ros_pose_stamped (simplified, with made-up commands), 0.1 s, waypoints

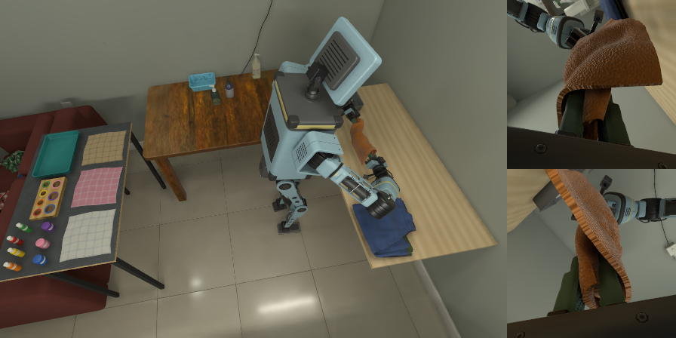R 411 -73 966, 1 100 -2, -90 2 43, 14. L 409 108 962, 0 -100 -3, 67 2 -75, 14. Base. Camera -341 -901 2207, 5 55 -83, 99 -15 -4
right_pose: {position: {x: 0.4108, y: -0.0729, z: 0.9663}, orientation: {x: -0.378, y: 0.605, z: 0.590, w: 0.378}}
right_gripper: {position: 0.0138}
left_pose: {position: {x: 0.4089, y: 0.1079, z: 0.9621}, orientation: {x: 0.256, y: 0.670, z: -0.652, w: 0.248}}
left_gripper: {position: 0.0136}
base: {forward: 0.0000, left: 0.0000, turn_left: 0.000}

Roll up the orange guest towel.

right_pose: {position: {x: 0.4117, y: -0.0758, z: 0.9635}, orientation: {x: -0.352, y: 0.626, z: 0.601, w: 0.351}}
right_gripper: {position: 0.0071}
left_pose: {position: {x: 0.4093, y: 0.1100, z: 0.9598}, orientation: {x: 0.228, y: 0.684, z: -0.658, w: 0.216}}
left_gripper: {position: 0.0071}
base: {forward: -0.0001, left: 0.0001, turn_left: 0.001}
